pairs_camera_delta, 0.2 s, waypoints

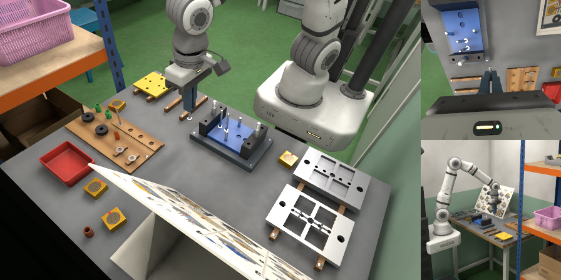R -51 -87 643, -6 67 74, -58 58 -58, 5. Camera 545, 6 -67 -74

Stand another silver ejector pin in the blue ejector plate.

position x=+53 y=+0 z=-8 rotation rx=+0.0 ry=+0.3 rz=-0.3 grip=-5
